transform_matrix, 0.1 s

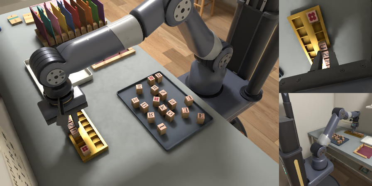R 642 -4 829, 0 0 -100, 100 -1 0, 19. Base. Camera 706 424 1390, -39 -55 -74, -82 58 0
matrix: 0.008 1.000 0.001 0.642 1.000 -0.008 0.001 -0.004 0.001 0.001 -1.000 0.829; gripper: 0.019
base: 0.000 0.000 0.000

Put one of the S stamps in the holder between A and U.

matrix: 0.008 1.000 0.000 0.642 1.000 -0.008 0.002 -0.003 0.002 0.000 -1.000 0.828; gripper: 0.029
